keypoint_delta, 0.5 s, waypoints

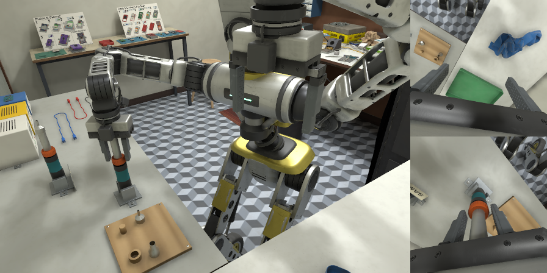R -274 465 694, 0 100 0, 100 0 -4, 46. L 89 206 407, 0 100 0, 75 0 -66, 110. Base. Camera 614, -3 51 86, 100 5 0

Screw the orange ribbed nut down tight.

R500501500522499513477499487 L500500500 B500500500
